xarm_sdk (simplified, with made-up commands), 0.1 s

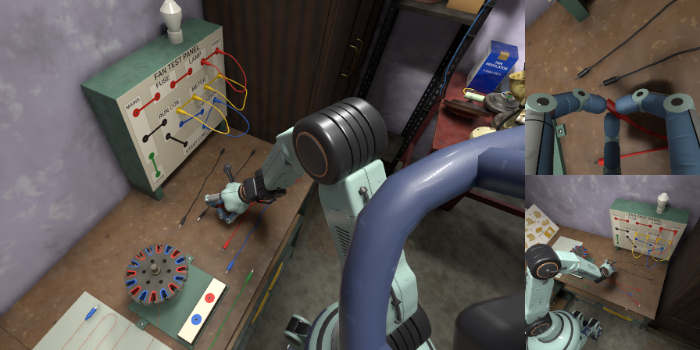R 470 -164 71, 64 12 -76, -62 -50 -60, 11, tips 0 -16 131, 11 6 132, -11 6 131. Base. Camera 140 236 852, 26 -58 -77, -88 -46 5
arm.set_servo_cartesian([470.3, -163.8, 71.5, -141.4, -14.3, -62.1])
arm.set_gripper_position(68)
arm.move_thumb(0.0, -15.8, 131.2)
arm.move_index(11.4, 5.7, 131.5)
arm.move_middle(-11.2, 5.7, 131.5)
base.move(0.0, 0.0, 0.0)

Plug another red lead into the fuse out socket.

arm.set_servo_cartesian([507.0, -168.3, 70.0, -129.9, -9.0, -75.0])
arm.set_gripper_position(0)
arm.move_thumb(0.0, -15.4, 130.6)
arm.move_index(7.4, 5.4, 129.4)
arm.move_middle(-7.2, 5.2, 129.4)
base.move(0.1, 0.0, 0.0)
